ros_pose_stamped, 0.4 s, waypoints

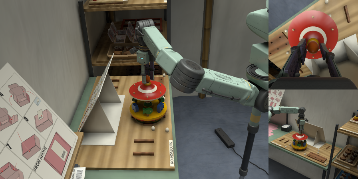R 589 -343 236, 1 0 -100, 76 65 1, 38. Base. Camera 933 808 916, -20 -83 -53, -96 27 -6
pose: {position: {x: 0.5887, y: -0.3430, z: 0.2362}, orientation: {x: 0.416, y: 0.909, z: 0.003, w: 0.003}}
gripper: {position: 0.0375}
base: {forward: 0.0000, left: 0.0000, turn_left: 0.000}

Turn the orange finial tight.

pose: {position: {x: 0.5885, y: -0.3426, z: 0.2367}, orientation: {x: -0.038, y: 0.999, z: 0.002, w: 0.001}}
